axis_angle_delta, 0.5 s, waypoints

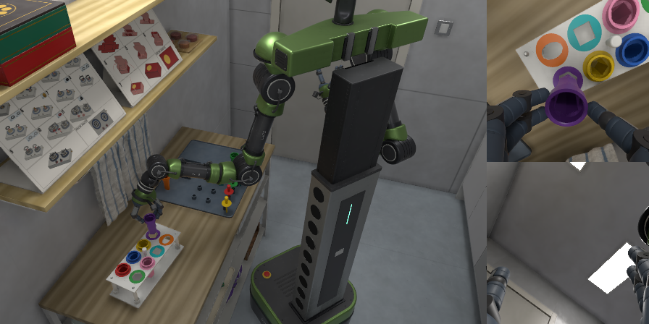R 303 -221 1352, 19 -1 98, -98 1 19, 126, tips 0 -75 146, 12 74 147, -12 74 147. L 195 691 974, 0 -2 -100, -5 100 -2, 39, tips 0 28 145, 12 -28 146, -12 -28 147. Base. Camera -906 925 2122, 67 -40 -63, -51 -86 1

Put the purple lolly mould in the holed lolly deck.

right position: 0.0 0.0 0.0; thumb: 0.0 0.0 0.0; index: 0.0 0.0 0.0; middle: 0.0 0.0 0.0
left position: 0.0 0.0 -2.2; rotation: 0.63 -0.77 0.01 1.9; gripper: 2.4; thumb: 0.0 -0.5 -0.1; index: 0.0 0.4 -0.1; middle: 0.0 0.4 -0.1
base: 0.0 0.0 0.0
